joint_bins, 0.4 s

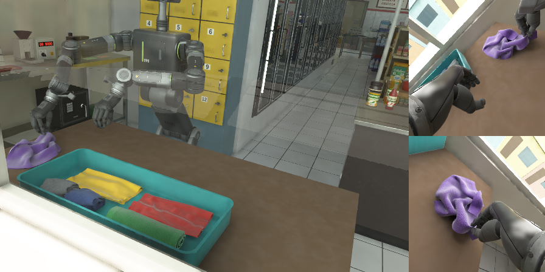R joints 82 25 -106 63 54 -42 62, 661 -170 857, 5 0 -100, 100 -1 5, 0, tips 14 37 125, 22 50 126, 4 49 125, -12 47 122, -28 49 109. L joints 74 32 -83 95 43 -68 61, 559 92 932, 3 -1 -100, -99 13 -3, 40, tips 15 -19 124, 21 -74 125, 4 -75 125, -13 -75 121, -27 -77 109. Torso joints 333. Base. Camera 1576 1057 1463, -84 -39 -38, -46 89 9

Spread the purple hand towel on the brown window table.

134 136 123 160 113 118 151 0 128 128 128 128 128 128 128 128 128 128 128 128 128 128 128 127 135 128 137 127 128 129 106 128 128 128 128 128 128 128 128 128 128 128 128 128 128 128 128 128 128 128
